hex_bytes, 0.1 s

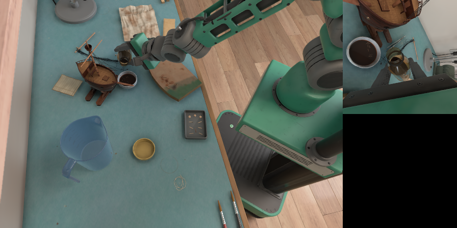R -139 670 570, -68 63 38, -53 -78 34, 49. Camera 726, 5 89 45, 100 -5 0

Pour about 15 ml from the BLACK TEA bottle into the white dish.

7FE80580180080C7F7A40
